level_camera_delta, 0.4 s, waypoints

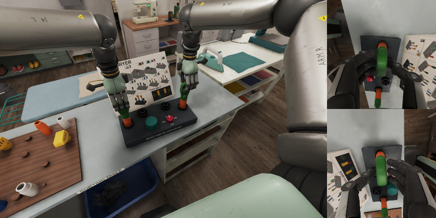R 116 404 542, 2 100 -3, 41 -4 -91, 26, tips 0 -23 144, 23 22 147, 0 21 146, -23 21 146. L -189 404 411, 0 100 -2, -39 2 92, 26, tips 0 23 145, 23 -21 146, 0 -21 146, -23 -21 146. Base. Camera 1477, 0 73 68, 100 0 0

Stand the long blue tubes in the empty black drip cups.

R495455496500501500519t500490500i500509500m500509500r500510500 L496457499500501500519t500509500i500491501m500490500r500491500
